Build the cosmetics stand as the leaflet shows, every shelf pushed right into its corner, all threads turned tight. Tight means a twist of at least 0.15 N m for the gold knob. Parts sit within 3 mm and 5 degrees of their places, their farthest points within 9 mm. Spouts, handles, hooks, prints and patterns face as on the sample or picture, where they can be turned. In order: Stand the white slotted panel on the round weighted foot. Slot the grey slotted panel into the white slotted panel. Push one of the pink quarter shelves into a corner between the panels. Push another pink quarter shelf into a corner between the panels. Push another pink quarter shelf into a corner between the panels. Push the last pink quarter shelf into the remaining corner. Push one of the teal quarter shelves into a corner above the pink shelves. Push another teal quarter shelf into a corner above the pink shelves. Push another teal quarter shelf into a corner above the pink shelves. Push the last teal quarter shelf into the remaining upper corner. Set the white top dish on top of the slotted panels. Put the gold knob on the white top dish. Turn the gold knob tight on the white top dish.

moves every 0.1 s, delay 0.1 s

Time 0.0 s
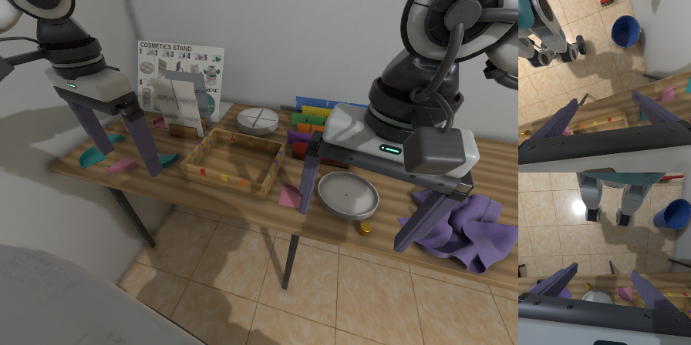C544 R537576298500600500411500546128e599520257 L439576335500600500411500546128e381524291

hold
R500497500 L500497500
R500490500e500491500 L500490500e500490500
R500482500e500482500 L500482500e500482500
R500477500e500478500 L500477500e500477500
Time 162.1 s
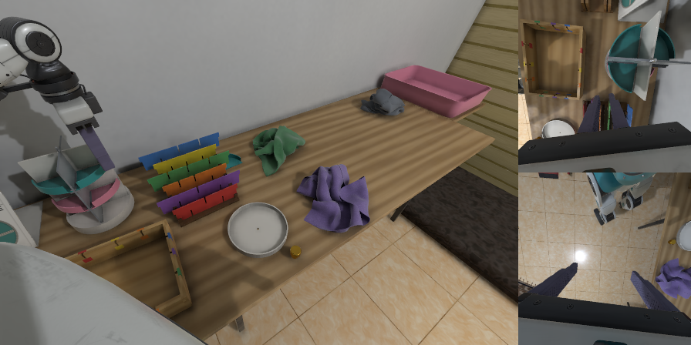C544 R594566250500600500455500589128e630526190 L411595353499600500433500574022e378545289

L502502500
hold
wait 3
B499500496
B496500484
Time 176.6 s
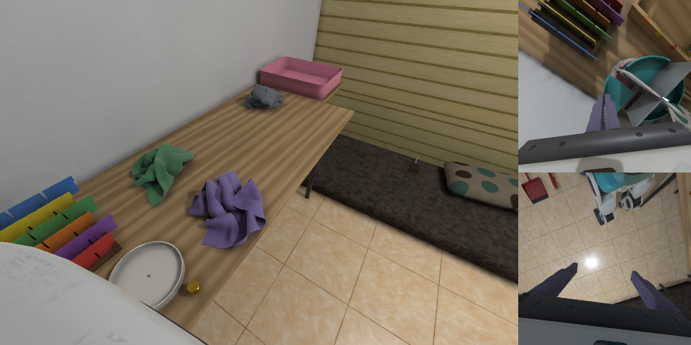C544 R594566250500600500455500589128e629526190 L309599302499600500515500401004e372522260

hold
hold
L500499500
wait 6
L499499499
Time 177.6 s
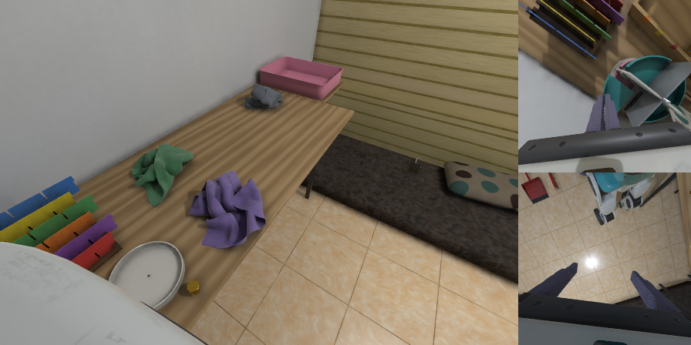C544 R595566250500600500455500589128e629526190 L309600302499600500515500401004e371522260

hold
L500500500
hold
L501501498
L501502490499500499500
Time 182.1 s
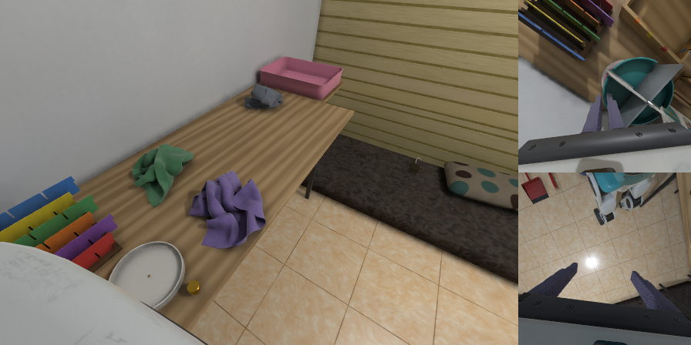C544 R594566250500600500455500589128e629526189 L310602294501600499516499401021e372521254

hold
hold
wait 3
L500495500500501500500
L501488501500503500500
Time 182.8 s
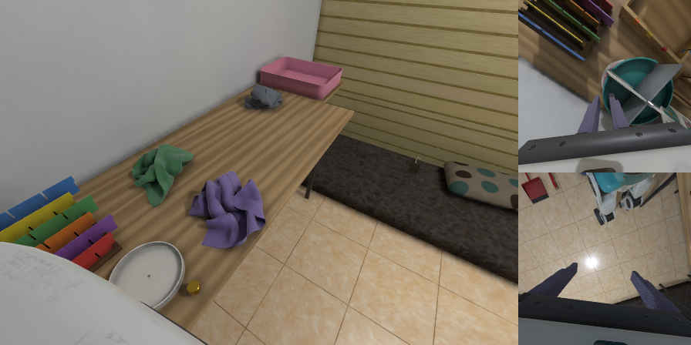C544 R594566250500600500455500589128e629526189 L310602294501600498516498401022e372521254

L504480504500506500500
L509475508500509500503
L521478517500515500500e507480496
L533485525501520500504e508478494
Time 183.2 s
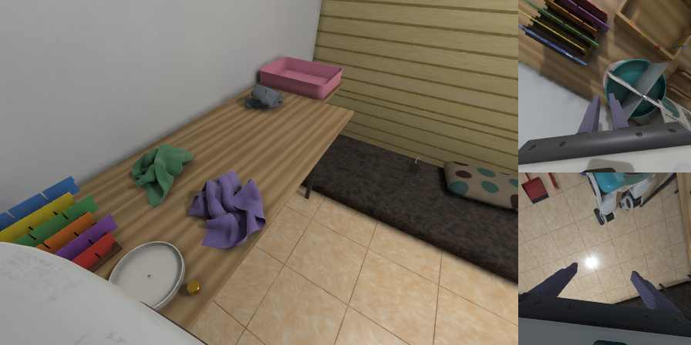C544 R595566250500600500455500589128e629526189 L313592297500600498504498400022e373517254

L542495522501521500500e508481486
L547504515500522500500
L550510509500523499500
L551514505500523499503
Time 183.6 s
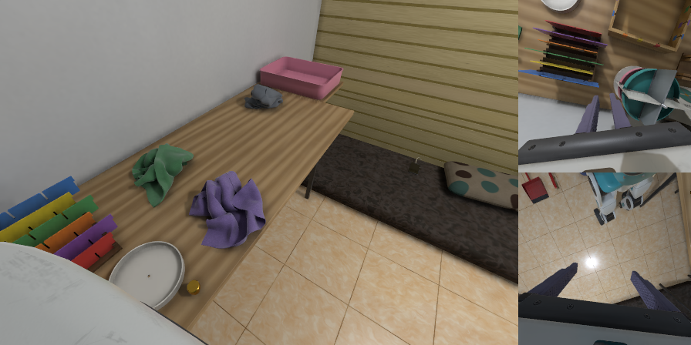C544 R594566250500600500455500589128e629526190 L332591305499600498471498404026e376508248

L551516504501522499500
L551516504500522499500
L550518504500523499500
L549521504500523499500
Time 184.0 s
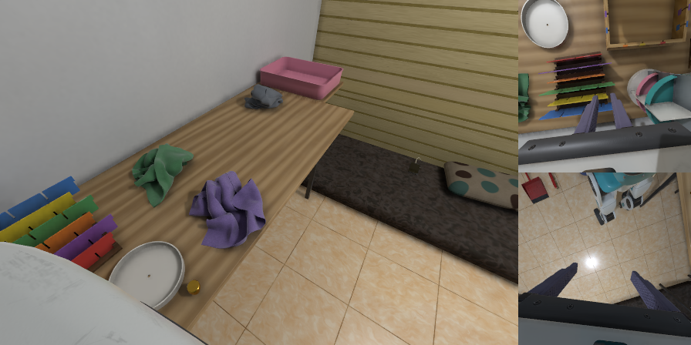C544 R594566250500600500455500589128e629526190 L355598307499600499440499420029e379505241

L547523503500522499500
L546524503500522499500
L545527503500523499500
L544529503500523499500
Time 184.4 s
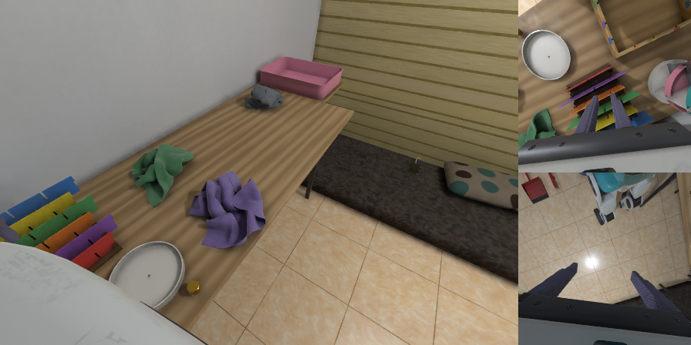C544 R594566250500600500455500589128e629526190 L376608308499600500416499446029e379505241

L543530502500522499500
L542531502500522499500
L542532503500522499500
L541531503500522500500
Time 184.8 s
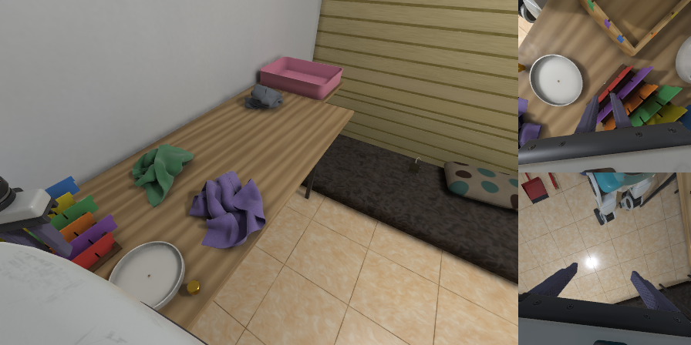C544 R594566250500600500455500589128e629526190 L395622309500600500402500478029e376509251

L536527502500520500500
L530522501500516499500
L521515501500511499500
L513509501500507500500
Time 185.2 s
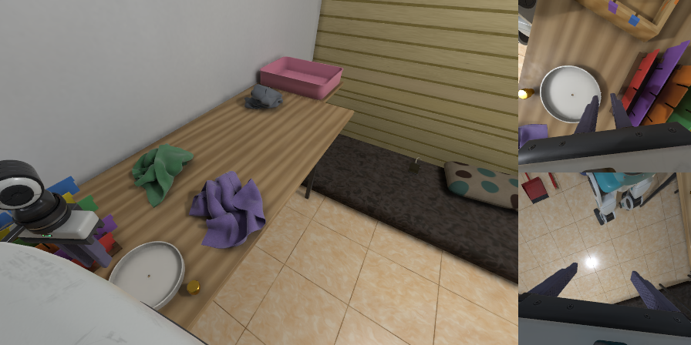C544 R594566250500600500455500589128e629526189 L410633310500600500400500506029e374516265

L506504500
hold
L500500500
hold
hold
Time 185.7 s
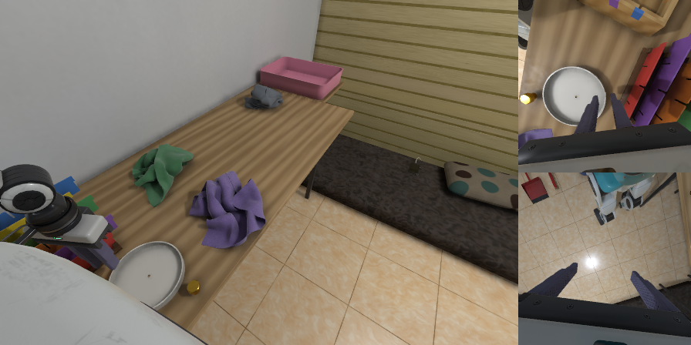C544 R594566250500600500455500589128e629526189 L412635310500600500401500510029e374518268

L499503500
L498508499
L499514499
L500518500
L500517500
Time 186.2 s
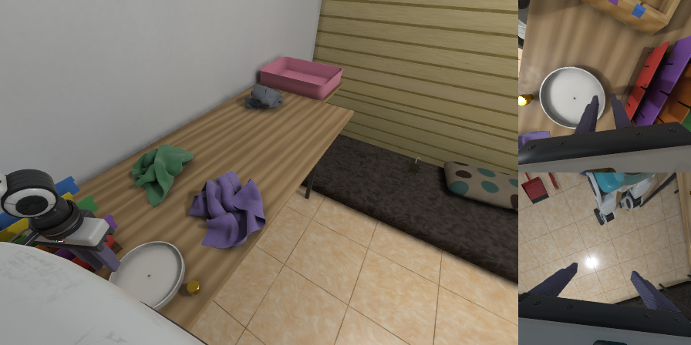C544 R594566250500600500455500589128e629526190 L412639310500600500401500510029e374520270

L500514500
L499511500
L500509500
hold
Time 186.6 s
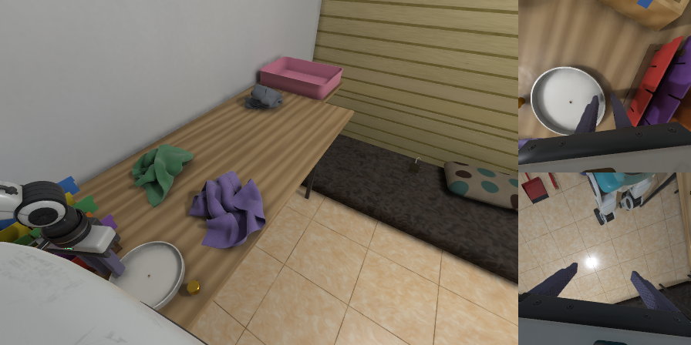C544 R594566250500600500455500589128e629526189 L411645310500600500401500510029e374523274

hold
hold
L500500500500500500471
hold
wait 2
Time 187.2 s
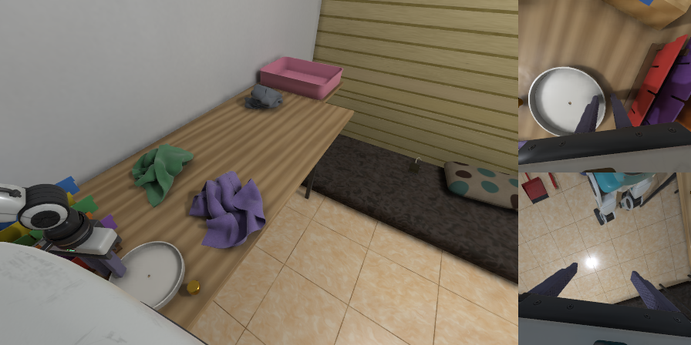C544 R594566250500600500455500589128e629526189 L412646310500600500400500510029e374524275

hold
hold
hold
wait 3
L500496500
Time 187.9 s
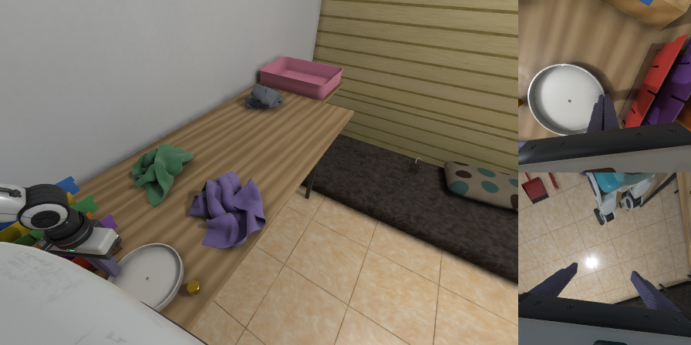C544 R594566250500600500455500589128e629526189 L412646310500600500401500510001e374524275

L500491500
L500482500e498492486
L500474500
L500467500
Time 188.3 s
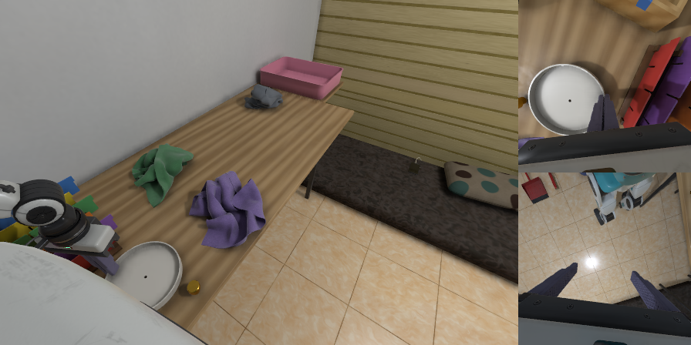C544 R594566250500600500455500589128e629526189 L412642310500600500400500510001e374522272

L501462500
L500465500
L500472499
L501481500
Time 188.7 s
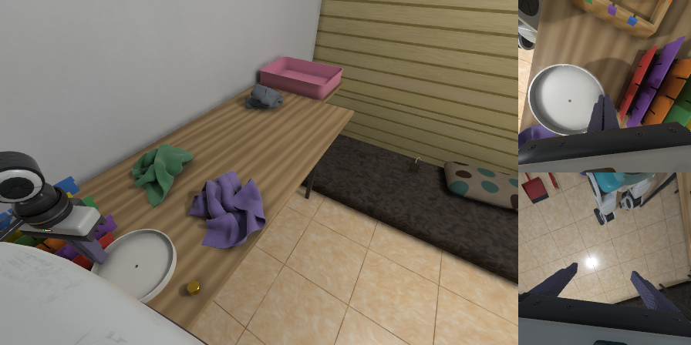C544 R594566250500600500455500589128e629526190 L411627310500600500400500510001e374515263

L500488501
L500495500
hold
L500500500
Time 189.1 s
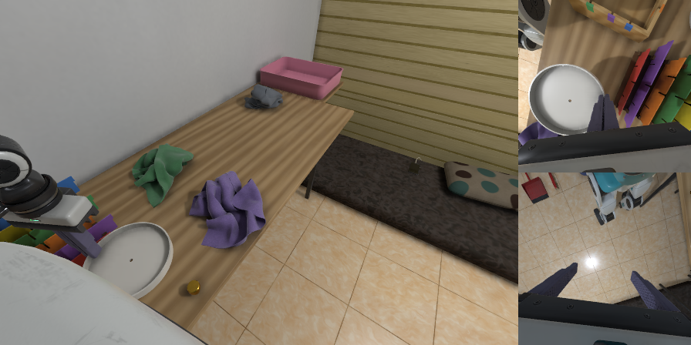C544 R594566250500600500455500589128e629526189 L412621310500600500400500510001e374512259

hold
hold
B499500506
B499500517
B500500528
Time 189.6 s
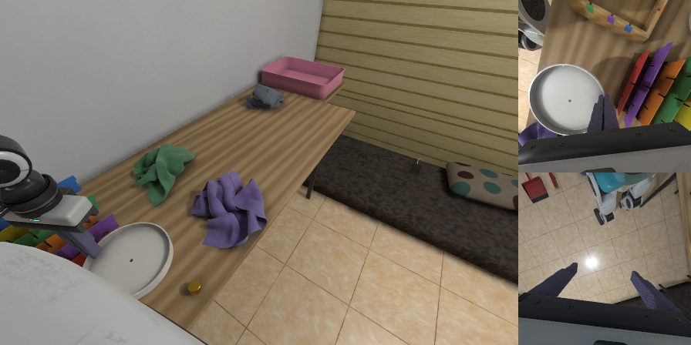C544 R594566250500600500455500589128e629526189 L411621310500600500400500510001e375512260

R499500501 L499500499 B501500539
B500500549
B500500558
B500500565
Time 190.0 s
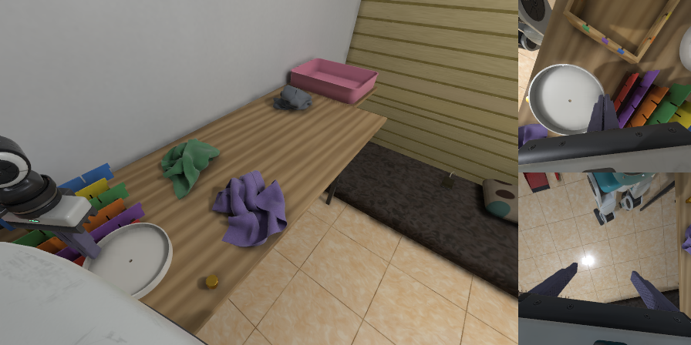C544 R594566250500600500455500589128e629526187 L411621309500600500400500510001e375512261

B500500570
R500500501 L500500500 B500500574
B500500576
B500500576
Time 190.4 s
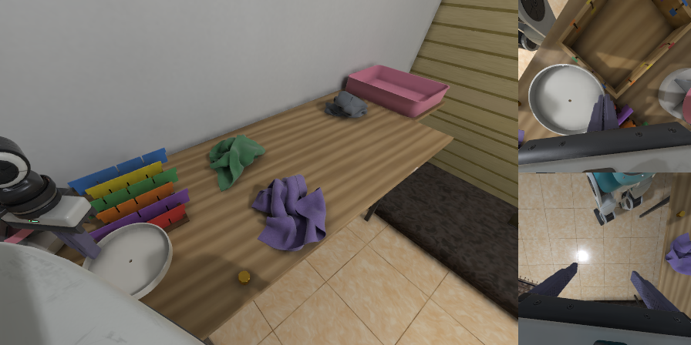C544 R594566250500600500455500589128e629526186 L411621309500600500400500510001e376512262

B500500574
B500500570
B500500565
B500500558
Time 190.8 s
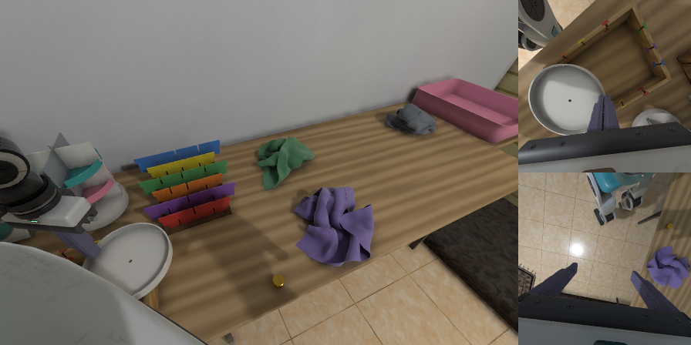C544 R594566250500600500455500589128e629526187 L411621309500600500400500510001e376512262

B500500550
B500500541
R501500499 L501499500 B500500530
B500500518
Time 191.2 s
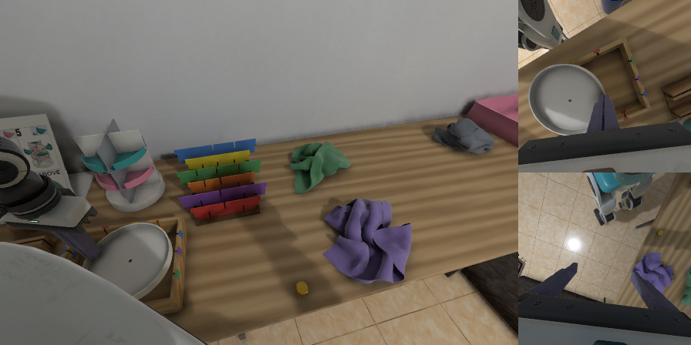C544 R594566250500600500455500589128e629526188 L411621309500600500400500510001e375512260

B500500507
R500500499 L501500501
hold
hold
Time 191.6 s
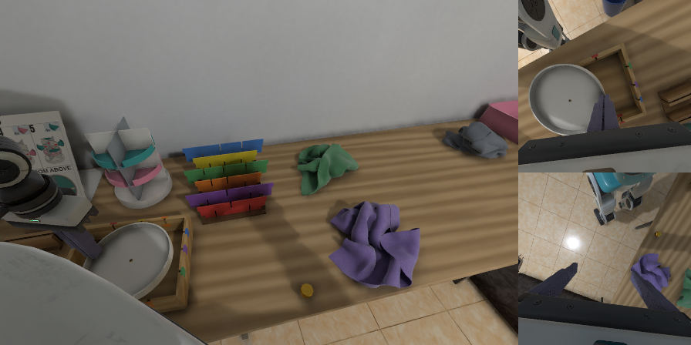C544 R594566250500600500455500589128e629526190 L412621310500600500400500510001e374512259

hold
L502496504500499500500
L504492509500498500500
L506486517500497499500
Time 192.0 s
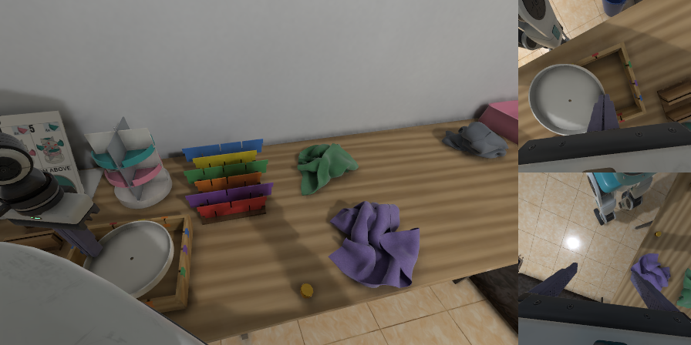C544 R594566250500600500455500589128e629526190 L412620311499600500400499509001e374512260

L508480525500495499500
L511474532500493500500
L512470537500493500500
L511468539500493499500
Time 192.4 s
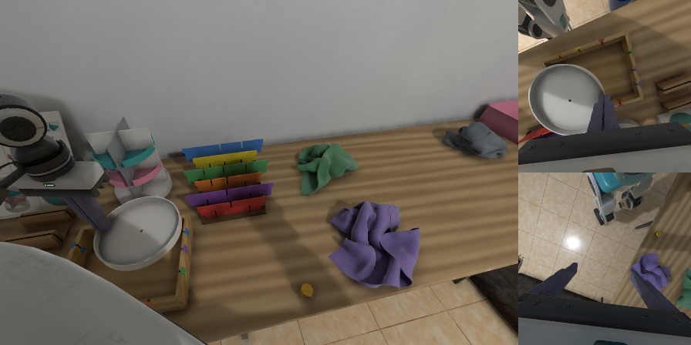C544 R594566250500600500455500589128e629526189 L417608325500600500400500499001e374518268

L510468539500492499500
L507469540500492500500
L505469541501492500500
L502469542501492500500
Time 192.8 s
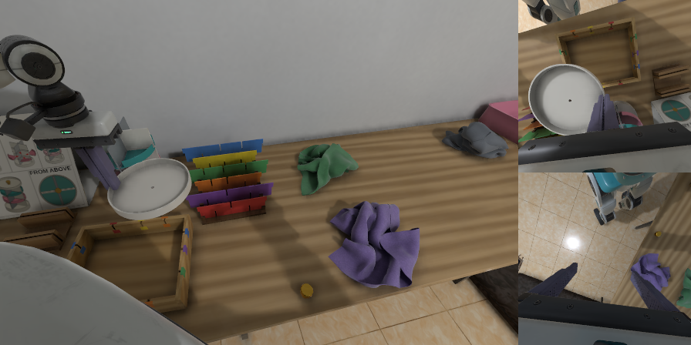C544 R594566250500600500455500589128e629526189 L420596341500600499401500489001e375525279

L500470542501493500500
L499476537501494500500
L499482533501494500500e522529536
L499486532500494500500e523516532
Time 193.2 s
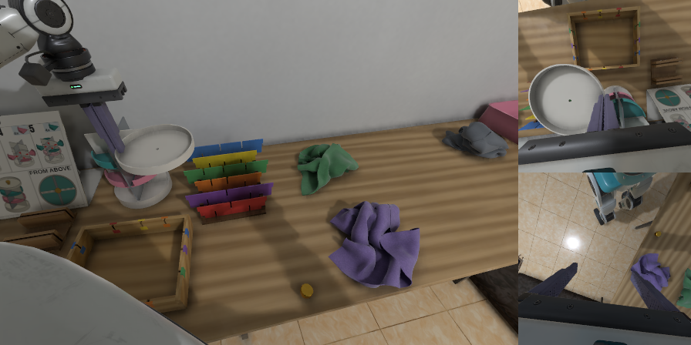C544 R594566250500600500455500589128e629526189 L420584358501600500402501478001e381541296

L499490536500494500500e523502529
L498493540501494501500e524495527
L498495540502495501500e525494526
L498499539502496501500e526494524
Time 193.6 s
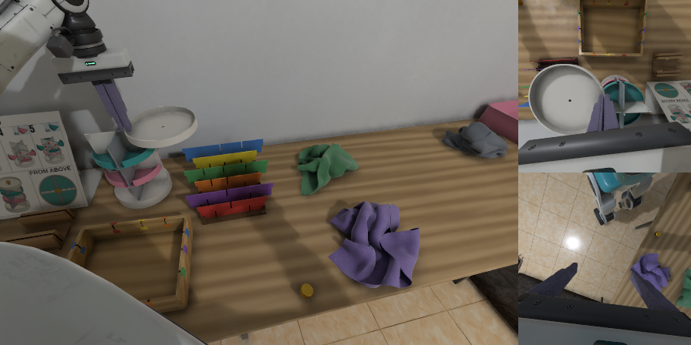C544 R594566250500600500455500589128e629526189 L420580374501600499405501469001e393544309

L498502532502497501500
L498503522
L498502512
L499500505501500500500
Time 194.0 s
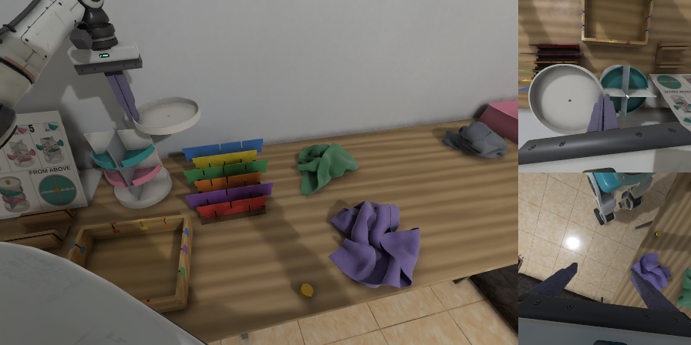C544 R594565250500600500455500589128e629526189 L420580386500600500406500466001e403542318

hold
hold
hold
hold
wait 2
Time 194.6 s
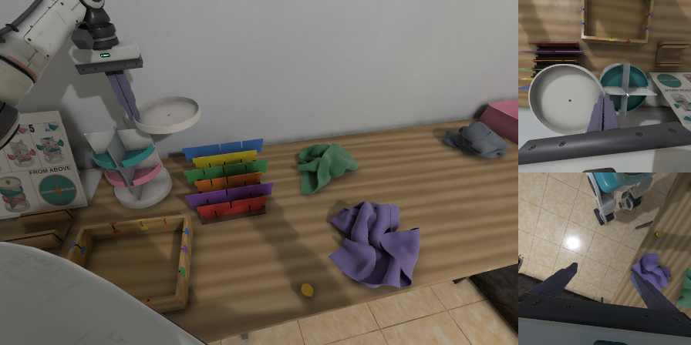C544 R594565250500600500455500589128e629526189 L419580386500600500406500465001e404542318

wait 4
L495500499
L488500497
L478499494
L469499492
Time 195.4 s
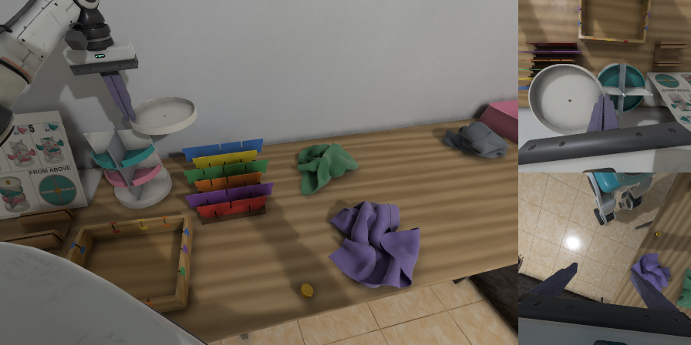C544 R594566250500600500455500589128e629526189 L416580385500600500406500466001e402542317

L463500490501500499500
L461500489
L461499489
L462500490
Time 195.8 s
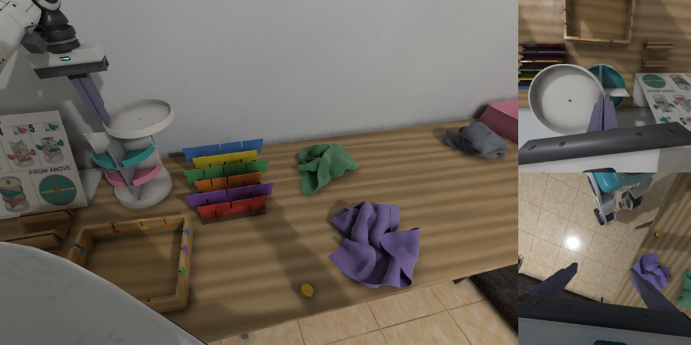C544 R594565250500600500455500589128e630526190 L397580380501600501406501465001e393541310

L465500491
L471500492
L482502495
L492504498
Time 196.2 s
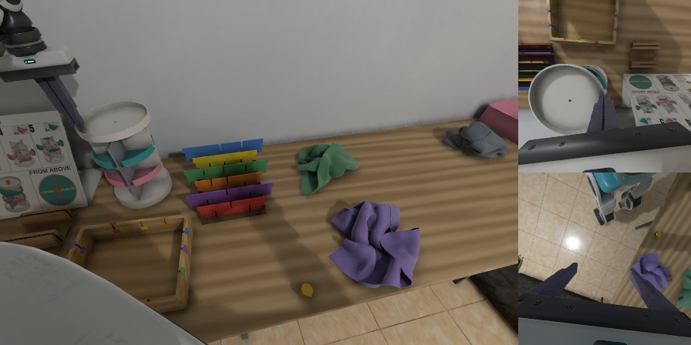C544 R594565250500600500455500589128e630526189 L385581377501600501406501465001e390540307

L498503499
L499501500
L500502500
L501504500
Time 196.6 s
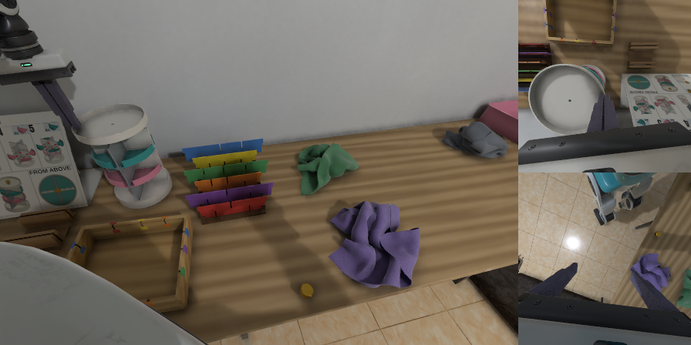C544 R594565250500600500455500589128e629526189 L384582377501600501406501465001e389541306

L500505500
L500504500
L500502500
hold
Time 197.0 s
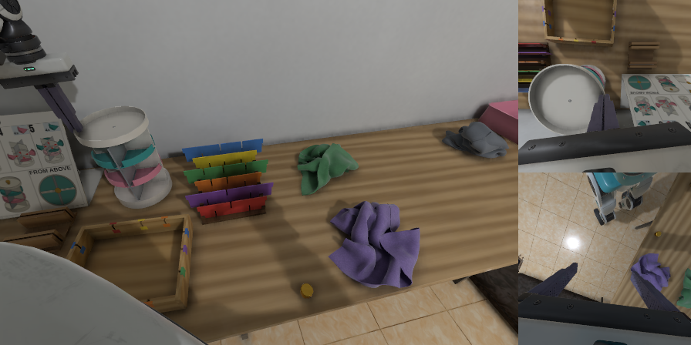C544 R594565250500600500455500589128e629526189 L384584377501600501406501465001e389541306

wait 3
L500502500
L500505500
L500506500
L500505500
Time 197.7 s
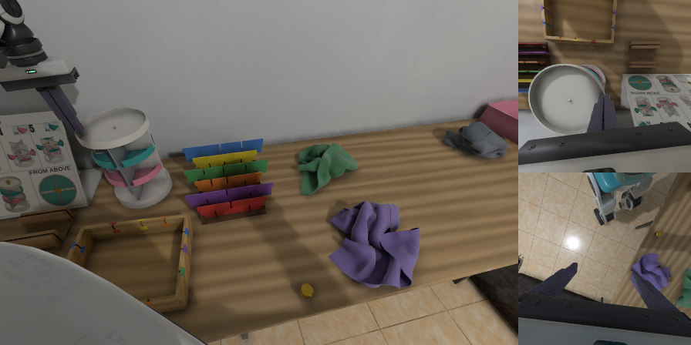C544 R594565250500600500455500589128e629526190 L384586377501600501406501466001e388541305

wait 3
L500501500500500500525
L500500500
hold
hold
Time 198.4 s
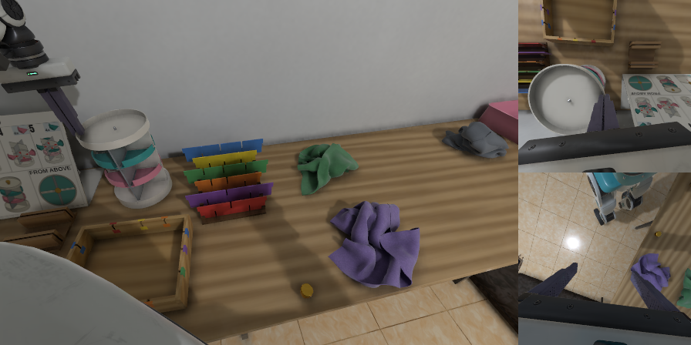C544 R594566250500600500455500589128e629526190 L384586377501600501406501466001e388541305

hold
hold
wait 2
L500494500
L501487500
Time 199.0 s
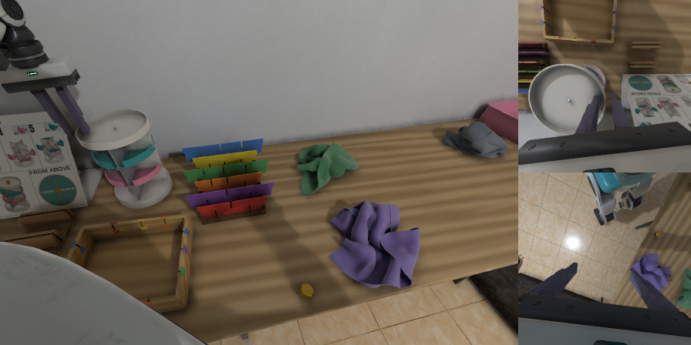C544 R594565250500600500455500589128e629526190 L384586377501600501406501466026e388541305

L504479500
L510475499500500500504
L525481496
Re500500500 L540489494500501500507e497496497
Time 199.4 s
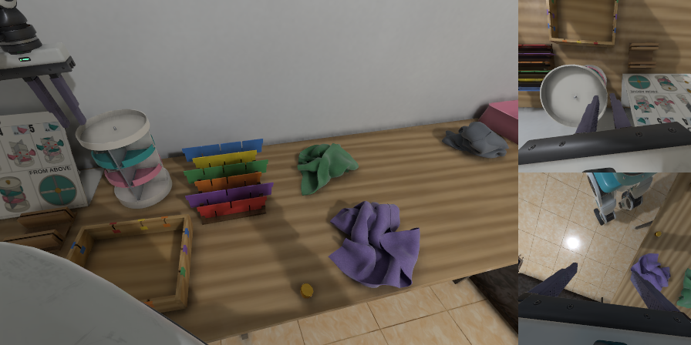C544 R594565250500600500455500589128e629526190 L386578377501600501406502465026e390540307

L548494492e497495496
L552496489500500500503e500497500
L553501486
L552505483499501499504
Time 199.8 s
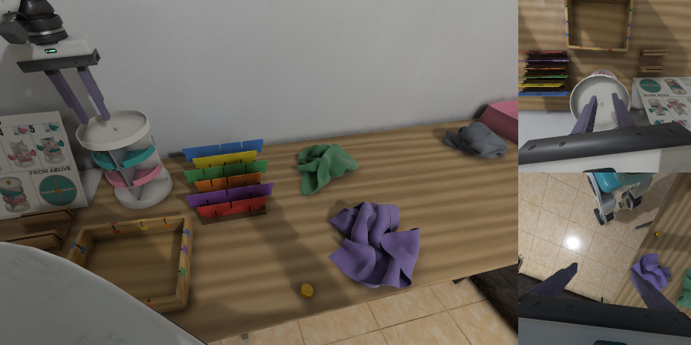C544 R594566250500600500455500589128e629526190 L406574373500600502406501466036e389539306

L549509478
L547514474499501499503
L544518471
L542520469499500499503
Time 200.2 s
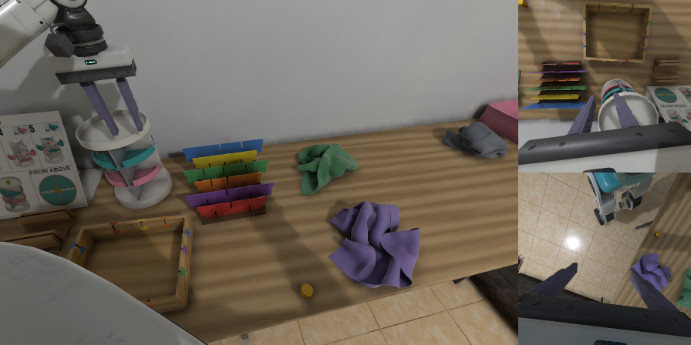C544 R594566250500600500455500589128e629526190 L427578364500600501405500468043e389541306

L540521468
L540522468499501499503e499500501
L541522469
L542522469499501499500
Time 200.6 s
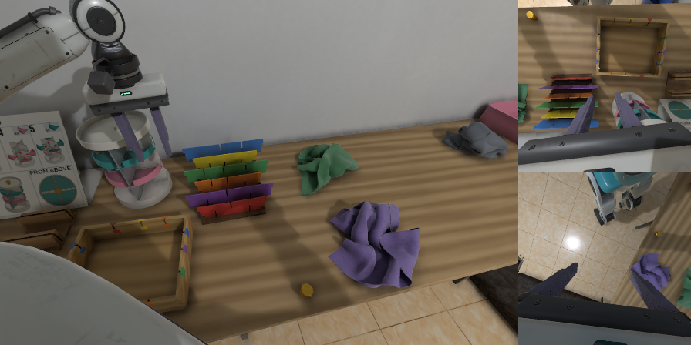C544 R594566250500600500455500589128e629526190 L445587350500600501405500468049e389542305

L542523470
L541522471
L541522472499501499500
L542522472
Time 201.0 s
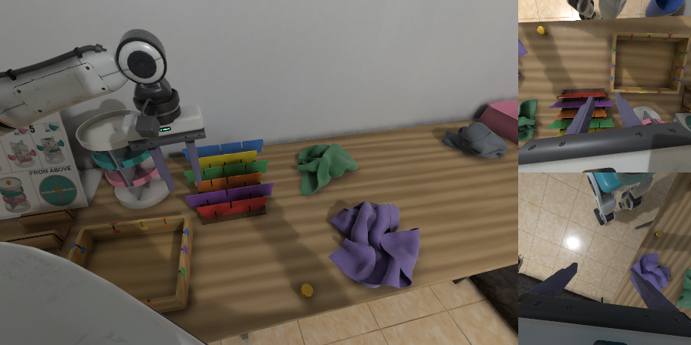C544 R594566250500600500455500589128e629526189 L463597337500600501405500469049e394545311

L542522473
L542522474500501499500e533513520
L542523474e536513519
L543522475500501500500e542517518
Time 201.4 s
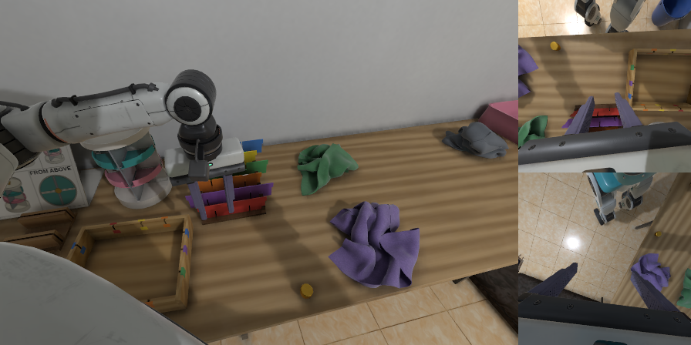C544 R594566250500600500455500589128e629526190 L482607325500600501405500470049e408551320

L543523476e545518515
L543523477e546518511
L543523477499501499500e546518507
L543523476e546517504
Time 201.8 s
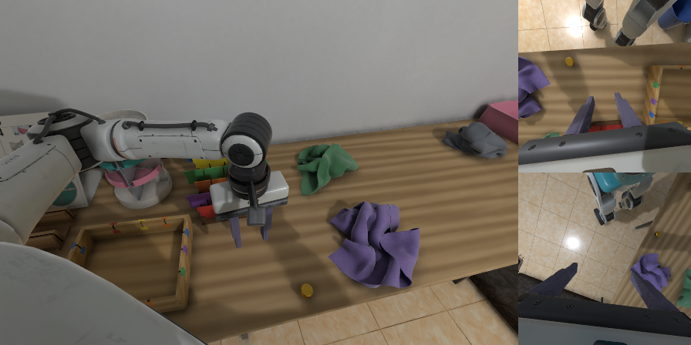C544 R594566250500600500455500589128e629526190 L501617314499600501404500471049e428559327

L543522476
L542522477500501499500
L538520479
L532517483
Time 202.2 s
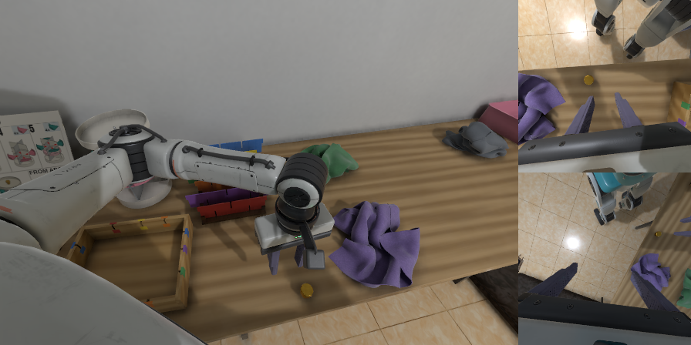C544 R594565250500600500455500589128e629526190 L520627303500600500404500472049e449566327

L522512488
L513507493
L506503497
hold
